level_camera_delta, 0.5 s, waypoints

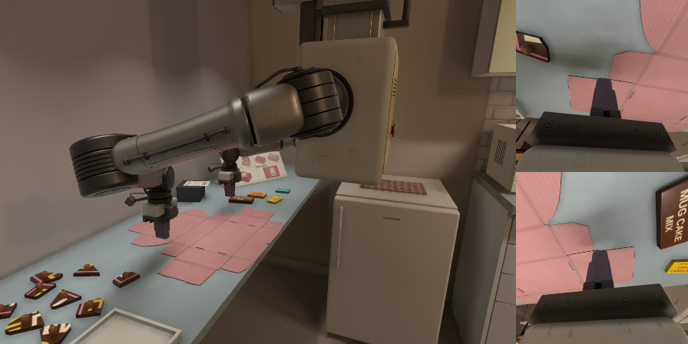R -117 404 1227, 1 100 2, 40 -2 92, 0. L -286 405 845, -1 100 -2, 41 2 91, 0. Base. Camera 1347, 0 24 97, 100 0 0

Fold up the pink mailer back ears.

R497563498500500500501 L498563502 B500500500
